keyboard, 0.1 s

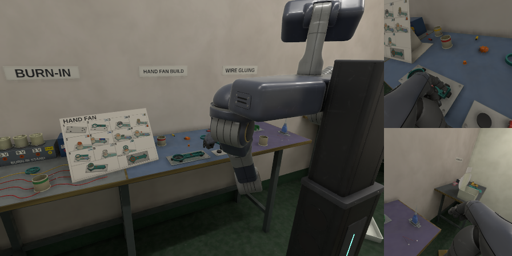R 640 199 1078, -8 85 52, 72 -31 62, 96, tips 15 -12 123, 21 106 124, 4 106 125, -13 107 122, -28 104 102. L 122 471 1044, 9 91 41, 97 0 -22, 56, tips 15 2 125, 15 -95 126, 6 -44 74, -10 -40 66, -22 -39 59. Base. Camera 533, 0 32 95, 100 -1 0

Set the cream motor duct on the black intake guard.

R> a1 B 4 -14 0.0
